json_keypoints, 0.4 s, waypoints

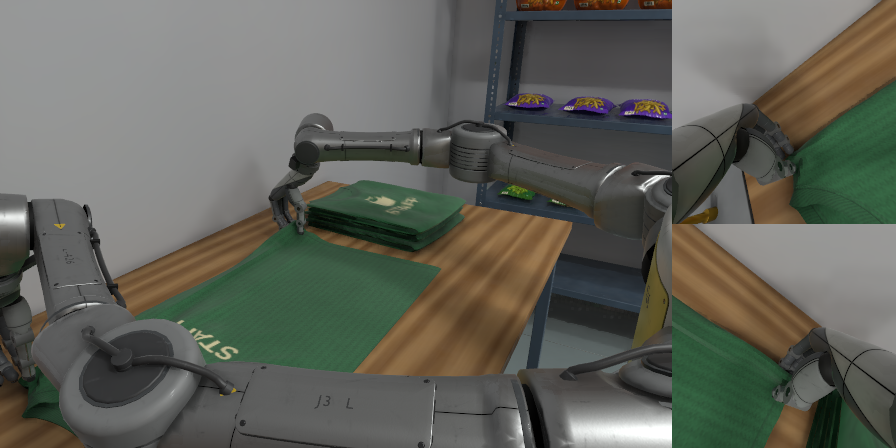R 832 -339 31, -26 0 -97, 97 0 -26, 14, tips 16 35 134, 25 65 135, 6 65 135, -11 65 131. L 842 287 34, -26 0 -97, -97 0 26, 11, tips 16 -36 135, 25 -63 135, 7 -63 135, -11 -64 131. Base. Camera 164 565 475, 49 -80 -36, -85 -52 0
{"right": {"points": [863.1, -338.9, 147.0, 815.5, -339.2, 35.5, 848.3, -339.3, 26.7], "thumb": [16.0, 35.0, 134.5], "index": [24.6, 65.2, 135.2], "middle": [6.4, 65.1, 135.0], "ring": [-10.9, 65.1, 130.9]}, "left": {"points": [873.0, 287.0, 149.8, 827.1, 287.0, 37.9, 856.6, 287.1, 29.9], "thumb": [16.1, -36.1, 134.8], "index": [24.7, -62.8, 134.7], "middle": [6.7, -63.1, 135.2], "ring": [-11.3, -63.6, 131.3]}, "base": [0.0, 0.0, 0.000]}

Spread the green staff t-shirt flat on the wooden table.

{"right": {"points": [866.1, -339.2, 148.0, 816.0, -339.4, 36.9, 856.9, -339.4, 26.5], "thumb": [14.8, 30.1, 134.3], "index": [24.7, 70.8, 135.2], "middle": [6.4, 70.6, 135.0], "ring": [-11.0, 71.6, 130.9]}, "left": {"points": [875.7, 287.0, 150.7, 827.3, 286.7, 39.3, 864.4, 286.7, 29.7], "thumb": [15.2, -32.2, 134.4], "index": [24.7, -69.1, 135.5], "middle": [6.7, -68.7, 135.2], "ring": [-11.4, -69.6, 131.3]}, "base": [0.0, -0.1, 0.000]}
